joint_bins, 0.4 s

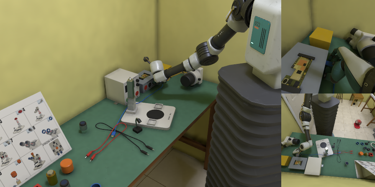R joints 6 37 44 -4 -67 148, 232 -713 744, 22 -35 -91, -84 -54 0, 13, tips 15 28 106, 17 67 109, 6 43 68, -10 41 60, -22 40 54. Torso joints 418. Base. Camera 639 765 1570, -17 -84 -51, -98 22 -4

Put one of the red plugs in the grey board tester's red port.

110 135 159 140 111 131 29 129 129 128 128 127 127 128 129 131 128 126 131 129 127 131 128 128 128 128
